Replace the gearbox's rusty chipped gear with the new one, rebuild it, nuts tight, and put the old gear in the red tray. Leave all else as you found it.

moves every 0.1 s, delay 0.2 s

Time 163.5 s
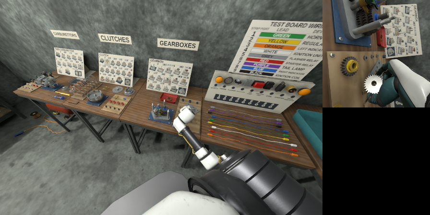C546 R552658373561577520468501595031t516514625i515576625m506545563r490542556l478542551e560630269 E471546

R499504497506500482500
R499504497506500481500
R499503498506500481500
R499503498506499482500
R499503498506499484500
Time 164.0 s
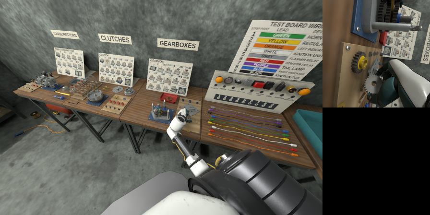C546 R552659373580554526469500595031t515515625i515576625m506545563r490543556l478542550e551634264 E471546

R500503498505500486500
R500502498504500490500
R499500499502500494500
hold
hold
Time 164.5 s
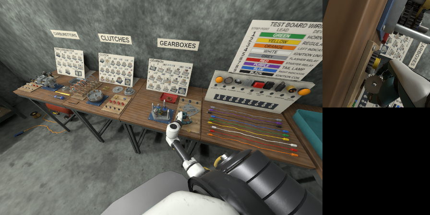C546 R553661372590530530468500595031t515515625i515576625m506545563r490543556l478542550e548634263 E471546

hold
hold
hold
R500498499
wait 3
R500499500t501517497i502485497
R500500500t501515498i501487498
R499501500t501513498i501488498
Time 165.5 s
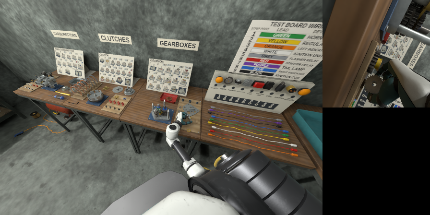C546 R553661372591530530468500595031t515515624i515576625m506545563r490543556l478542550e548634263 E471546

R498502499i501488498
R498502499t500512499i501489499
R498501499t500511499
R498500499i501489499
R497500498
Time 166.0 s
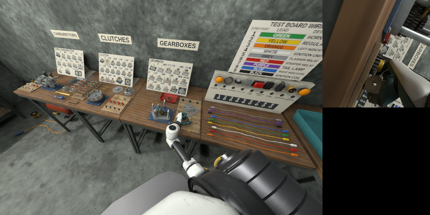C546 R553662372591529530468500595031t515515624i515577626m506545563r490543556l478542550e548634264 E471546

R496500498500500501500t501510499
R495500498499500503500
R495499498499500505500i501489499
R495500498498500507500
R496500498497500508500
